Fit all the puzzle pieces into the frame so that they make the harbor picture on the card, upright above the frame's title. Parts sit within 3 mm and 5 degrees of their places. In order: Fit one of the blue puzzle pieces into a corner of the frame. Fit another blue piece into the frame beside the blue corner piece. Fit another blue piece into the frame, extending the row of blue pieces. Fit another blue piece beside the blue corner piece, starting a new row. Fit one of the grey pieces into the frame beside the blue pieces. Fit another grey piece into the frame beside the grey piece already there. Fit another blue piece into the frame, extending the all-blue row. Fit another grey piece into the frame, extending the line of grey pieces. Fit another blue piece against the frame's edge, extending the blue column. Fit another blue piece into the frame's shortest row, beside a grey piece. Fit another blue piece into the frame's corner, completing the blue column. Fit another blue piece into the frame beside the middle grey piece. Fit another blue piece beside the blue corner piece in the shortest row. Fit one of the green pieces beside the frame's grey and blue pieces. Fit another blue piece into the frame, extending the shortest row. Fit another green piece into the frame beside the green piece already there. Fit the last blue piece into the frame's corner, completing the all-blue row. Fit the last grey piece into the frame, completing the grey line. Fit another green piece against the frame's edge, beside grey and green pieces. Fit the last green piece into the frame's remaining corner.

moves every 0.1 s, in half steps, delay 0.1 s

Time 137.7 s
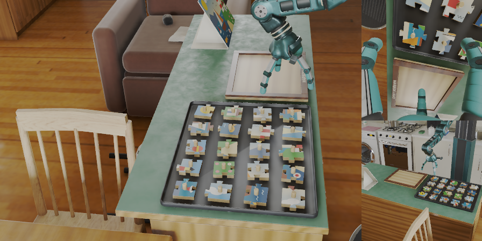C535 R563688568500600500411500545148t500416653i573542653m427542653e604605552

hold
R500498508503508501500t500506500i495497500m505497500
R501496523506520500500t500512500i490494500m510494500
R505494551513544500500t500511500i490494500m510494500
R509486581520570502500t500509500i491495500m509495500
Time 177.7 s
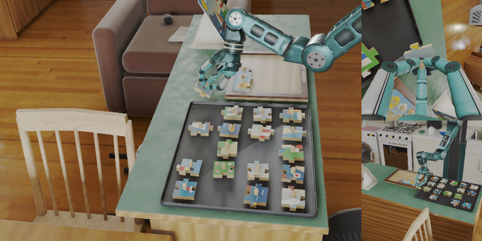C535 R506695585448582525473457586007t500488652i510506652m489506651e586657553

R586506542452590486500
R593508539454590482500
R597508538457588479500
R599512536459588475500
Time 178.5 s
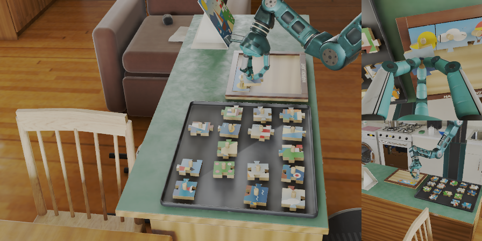C535 R545699600495600504579502562007t500488652i510506652m489506651e601662561

R510522502497510495500
R502518500
hold
R500502500m509494495
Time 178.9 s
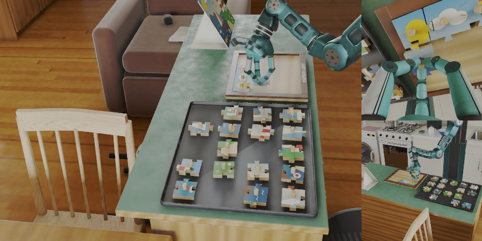C535 R548703601500600500585500552007t500488652i510506652m489506651e603663561

hold
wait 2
R498502500
R498506500
R500508500m508494495
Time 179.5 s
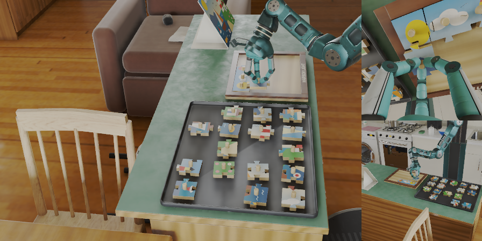C535 R548704601500600500585500552007t500488652i510506652m489506651e603663561

R500510498m508494495
R500512498m508494495
R500512500m508494495
R500512500500502500500m508494495
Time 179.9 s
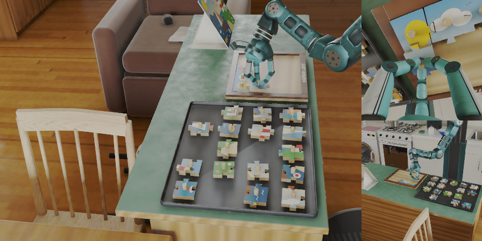C535 R548706601500600500585500552007t500488652i510506652m489506651e603663560

R500512500m508494495
R500510500m508494495
Rm508494495
Rm508494495
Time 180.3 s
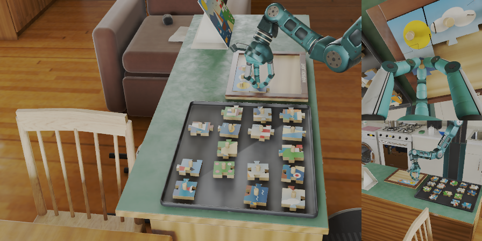C535 R548709601500600500586500552007t500489652i510506652m489506651e604664560

Rm508494495
Rm508494495
Rt500505498i494496497m506495497
Rt500501499i498499499m502499499
Rt500499500i501500500m499500500
Rt500499500i501501500m499501500
Rt500498500i502501500m498501500
Rt500497500i502501500m498501500
Rt500495500i504502500m496502500
Rt500495500i504502500
hold
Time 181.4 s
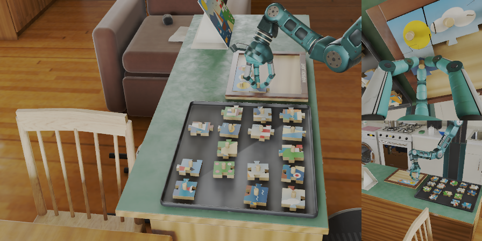C535 R548709601500600500586500552015t500484652i514508652m486508652e604664560

hold
Rm499501500
hold
R500498500
R500496500
R500492500i501500500
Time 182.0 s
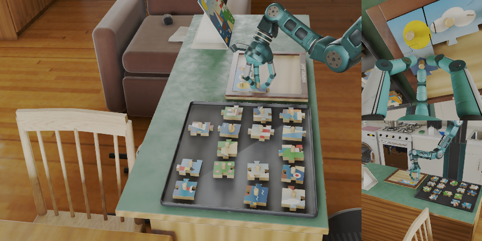C535 R548709601500600500586500552022t500481652i516510652m483510652e604664560

R500486500
R500478498
R499472492500498500500
R496470477500496500500
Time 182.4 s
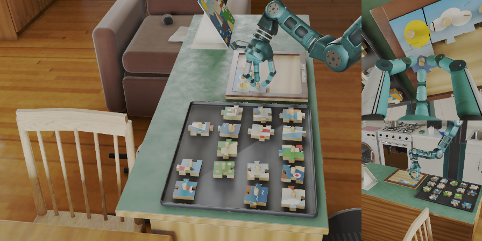C535 R548706601500600500586500552022t500481652i517510652m483510652e603664560

R491478444500492500500
R490490411500486500500
R492498389502484500500
R496500384500482500500
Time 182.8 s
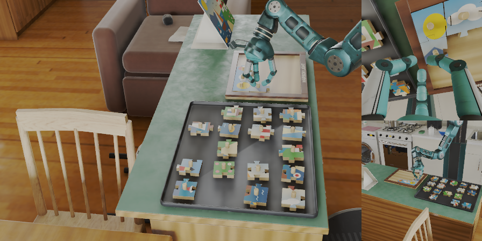C535 R547701590500600500582500557022t500481652i517510652m483510652e604666555

R501500393498482500500
R504500414498486500500
R503508444498490500500
R503514470
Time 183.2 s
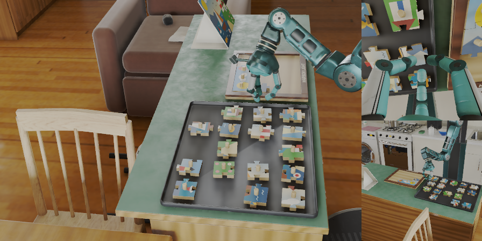C535 R547701568500600501575500566022t500481652i517510652m483510652e608671543

R502516488
R500514498
hold
hold
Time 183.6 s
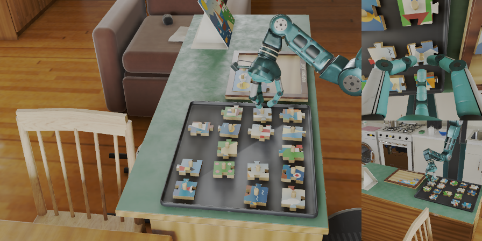C535 R547704564500600500573500568022t500481652i517510652m483510652e609672541

R500500500
hold
R500504500
R500516500
R498526500t500502500i498499500m502499500
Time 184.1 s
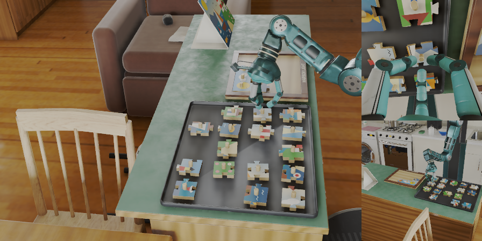C535 R547704564500600500573500568022t500481652i517510652m483510652e610672541

R498528500t500502499i497498499m503498499
R500524500t500505498i493496497m507496497
Rt500503501i497498501m503498501
Ri498499501
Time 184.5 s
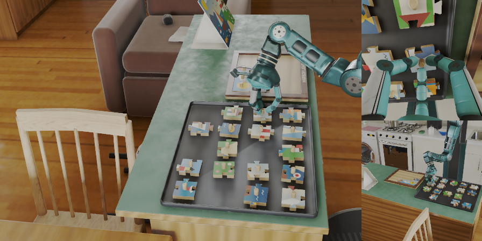C535 R547710564500600500573500568016t500483651i514508651m486508651e611673540

R500500500t500502502i499499502m501500502
Rt500501500i499500500m501500500
Rt500504498i495497497m505497497
Rt500508496i490495495m509495495
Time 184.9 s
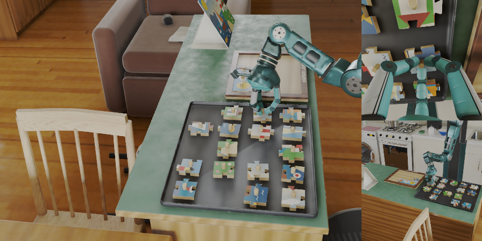C535 R547710564500600500573500568011t500486653i512507652m488507652e611673539

Rt500509496i489494494m511494494
R500496500
R500482500
R498468502500498500500
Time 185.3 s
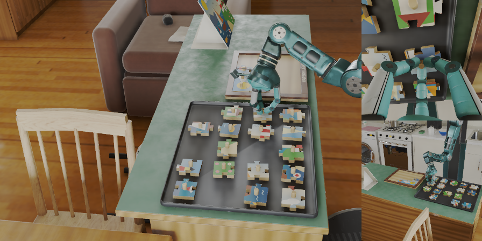C535 R547710564500600500573500568007t500488652i510506651m490506651e611673539

R493454505502494502500
R482450513503486507500
R454458535512464516500
R428472555520444526500
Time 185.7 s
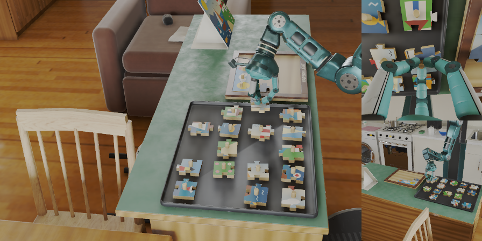C535 R544700566496600502567501574007t500488652i510506651m490506651e608671542

R412482567528430529500
R405488574536426528500
R405490576543424525500
R407492574549422520500
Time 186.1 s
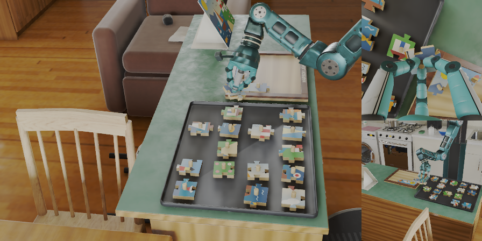C535 R524697582471595516524491597007t500488652i510506651m490506651e596664551

R413492575554422515500
R421494574560422508500
R435496575565420498500
R454498572567420486500
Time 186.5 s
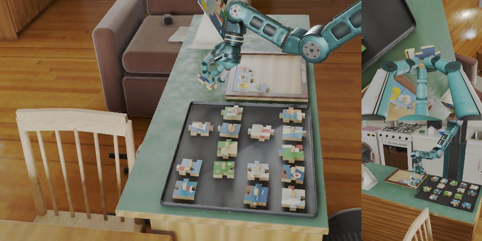C535 R506695598451582529471453584007t500488652i510506651m490506651e584653558

R482498564563420474500
R511498556559420461500
R545500546549420449500
R573502536536422441500
